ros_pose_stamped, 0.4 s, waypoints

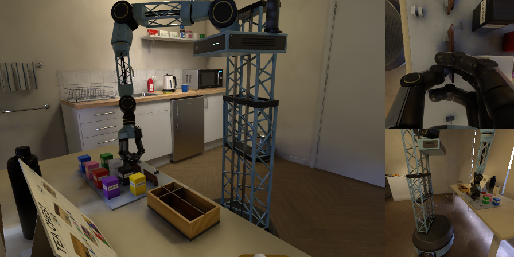R 541 -8 52, 4 37 -93, 95 27 15, 0, tips 0 -8 173, 30 -15 154, 0 14 177, -30 -23 134. Base. Camera 648 1061 481, -35 -90 -25, -93 37 -2
pose: {position: {x: 0.5414, y: -0.0081, z: 0.0515}, orientation: {x: -0.580, y: -0.792, z: -0.165, w: 0.096}}
gripper: {position: 0.0000}
thumb: {thumb_x: 0.0000, thumb_y: -0.0077, thumb_z: 0.1732}
index: {index_x: 0.0303, index_y: -0.0149, index_z: 0.1539}
middle: {middle_x: 0.0000, middle_y: 0.0142, middle_z: 0.1768}
ring: {ring_x: -0.0303, ring_y: -0.0231, ring_z: 0.1340}
base: {forward: 0.0000, left: 0.0000, turn_left: 0.000}

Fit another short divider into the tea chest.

pose: {position: {x: 0.5414, y: -0.0082, z: 0.0704}, orientation: {x: -0.580, y: -0.792, z: -0.165, w: 0.097}}
thumb: {thumb_x: 0.0000, thumb_y: 0.0027, thumb_z: 0.1684}
index: {index_x: 0.0303, index_y: -0.0147, index_z: 0.1544}
middle: {middle_x: 0.0000, middle_y: 0.0029, middle_z: 0.1722}
ring: {ring_x: -0.0303, ring_y: -0.0233, ring_z: 0.1340}
base: {forward: 0.0002, left: 0.0000, turn_left: 0.000}
